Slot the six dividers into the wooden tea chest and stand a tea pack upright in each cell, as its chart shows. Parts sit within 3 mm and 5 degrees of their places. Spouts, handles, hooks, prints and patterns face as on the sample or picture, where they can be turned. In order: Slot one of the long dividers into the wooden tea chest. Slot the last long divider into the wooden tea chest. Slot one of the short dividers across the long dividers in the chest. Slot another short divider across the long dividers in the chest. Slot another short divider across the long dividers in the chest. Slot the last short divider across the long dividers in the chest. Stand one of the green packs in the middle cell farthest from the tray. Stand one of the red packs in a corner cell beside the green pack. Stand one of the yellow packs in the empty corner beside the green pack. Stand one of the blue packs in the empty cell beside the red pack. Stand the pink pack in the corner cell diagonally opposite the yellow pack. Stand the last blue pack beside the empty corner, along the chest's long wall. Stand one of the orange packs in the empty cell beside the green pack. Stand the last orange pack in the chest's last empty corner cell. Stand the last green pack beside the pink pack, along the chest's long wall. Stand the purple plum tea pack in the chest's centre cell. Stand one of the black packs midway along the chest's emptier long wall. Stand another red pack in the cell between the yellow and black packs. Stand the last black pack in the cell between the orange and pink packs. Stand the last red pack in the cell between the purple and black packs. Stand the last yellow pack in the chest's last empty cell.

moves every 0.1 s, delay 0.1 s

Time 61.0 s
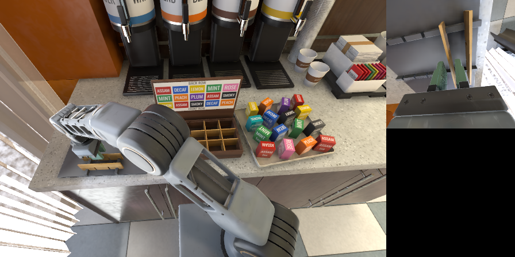C553 R415653331500600500503500400020e484570294 E496553

R500507500
hold
hold
hold
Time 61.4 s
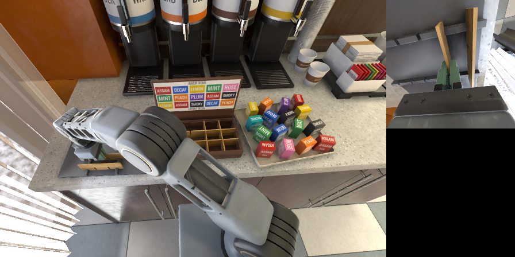C553 R415655331500600500504500400003e483571294 E496553

hold
hold
R500494500
R500487500
R500476500
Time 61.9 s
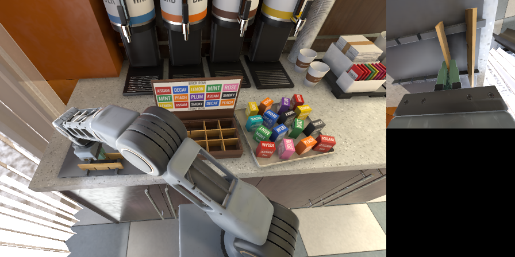C553 R415652331500600500504500400003e484570294 E496553

R502470500
R508468502500502500500
R518470505500505500500
R536477509500514500500
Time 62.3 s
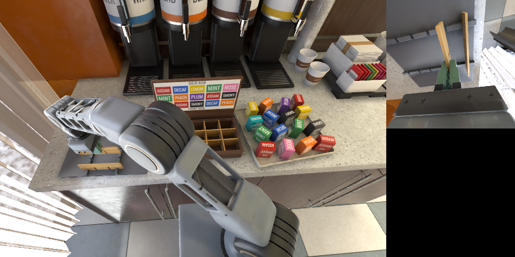C553 R419640332500600500501500400003e489563292 E496553

R552485513499524500500
R563492516498533499500
R565497516498538499500
R566500516498541498500
